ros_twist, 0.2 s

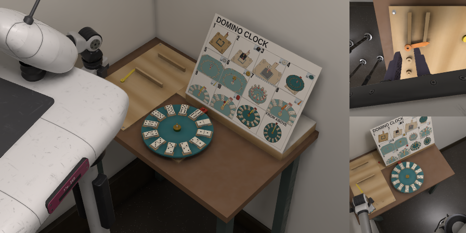R 666 240 54, 0 0 -100, 100 -4 0, 26. Base. Camera -527 -735 1422, 62 35 -70, 47 -88 -2

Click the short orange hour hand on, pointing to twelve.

twist: {linear: {x: 0.000, y: 0.001, z: -0.005}, angular: {x: 0.00, y: 0.00, z: 0.02}}
gripper: {position: 0.026}
cmd_vel: {linear: {x: 0.000, y: 0.000}, angular: {z: 0.00}}
